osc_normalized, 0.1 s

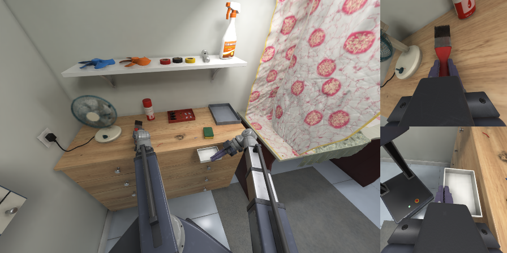R 474 180 867, -54 54 -64, 72 70 -1, 2. L 364 697 890, 32 77 -54, 68 -59 -43, 22. Camera 31 48 1490, 64 42 -65, 55 -84 0

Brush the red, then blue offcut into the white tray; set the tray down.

[-0.070, 0.102, 0.015, 0.003, 0.011, 0.018, 1.00, -0.024, 0.011, 0.005, -0.003, -0.011, -0.106, 0.98]
